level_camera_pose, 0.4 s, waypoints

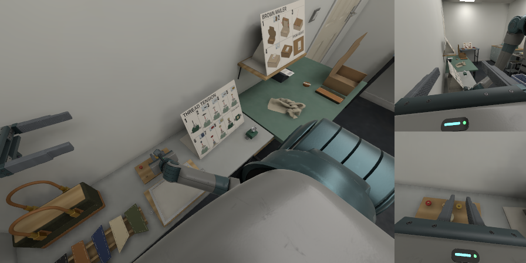R -227 771 429, -50 58 64, 79 0 61, 34. L -355 341 261, 86 7 50, 51 -12 -85, 128. Camera 832, 0 80 60, 100 0 0
R443693357450558564579500561034 L411585315586507550551488415128

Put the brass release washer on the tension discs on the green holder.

R443699358450558564579500561034
